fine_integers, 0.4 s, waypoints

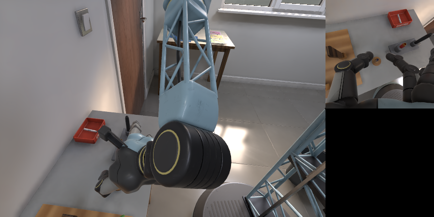R 644 -26 958, 53 -41 -74, -53 -84 9, 32, tips 0 -29 176, 30 124 157, 0 27 178, -30 124 158. Camera 551 212 1353, -8 -76 -64, -100 7 4
64435,-2582,95831,26062,-6980,9577,3244,0,-2906,17620,3034,12436,15678,0,2668,17838,-3034,12406,15763

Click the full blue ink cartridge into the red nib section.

64106,-2201,93615,26046,-6993,9489,3238,0,-2916,17615,3034,12455,15661,0,2649,17871,-3034,12517,15687
